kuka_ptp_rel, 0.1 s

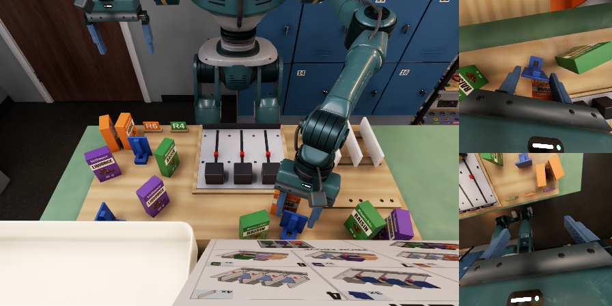R joints -10 118 25 133 -61 80 -131, 304 -285 1115, 0 0 -100, 0 -100 0, 110. L joints 83 12 -93 44 -95 67 -169, 664 109 929, 24 -10 -97, -38 -93 0, 58. Torso joints 439. Base. Camera 929 -23 1447, -65 -1 -76, 0 100 -1

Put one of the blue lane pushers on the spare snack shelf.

L: GRIP(43.1)
